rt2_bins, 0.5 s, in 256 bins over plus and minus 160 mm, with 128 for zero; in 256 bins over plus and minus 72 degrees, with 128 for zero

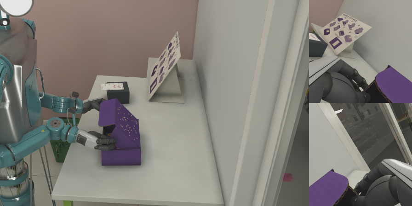R 436 -113 116, 89 35 -29, 37 -93 1, 0, tips 15 39 124, 21 53 126, 3 52 126. L 436 111 115, 85 -43 -30, -45 -89 0, 0, tips 16 -40 124, 23 -55 125, 4 -54 125. Base. Camera 442 -1317 933, 11 87 -47, 99 -10 5

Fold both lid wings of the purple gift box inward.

0 127 128 128 128 128 114 255 127 123 131 128 133 131 128 130 129 114 132 128 128 128 111 240 126 147 134 129 114 133 126 117 132 128 128 128
